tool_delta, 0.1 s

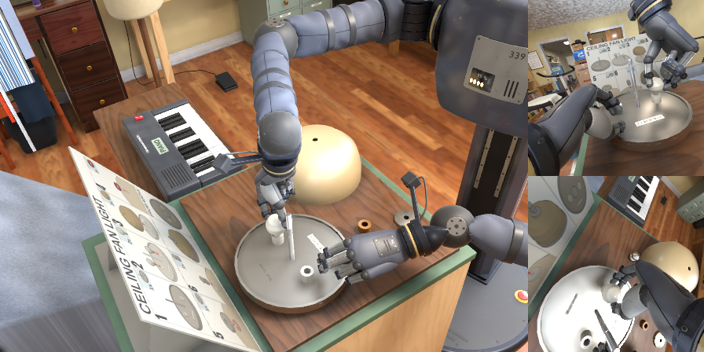R -39 687 619, 14 92 -38, -32 40 86, 28, tips 5 26 123, 25 70 125, 6 68 124, -10 43 55, -22 41 51. L 57 719 535, -65 74 18, 72 52 46, 18, tips 16 -31 124, 24 -64 125, 6 -64 125, -10 -40 66, -22 -39 59. Camera 778, -6 67 74, 100 9 0

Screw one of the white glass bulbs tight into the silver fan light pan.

R505499502500507516484t520522494i497488497m500491497r500500500l501500500 L494504508499499499519t492519501i500500500m500500500r500500500l500500500
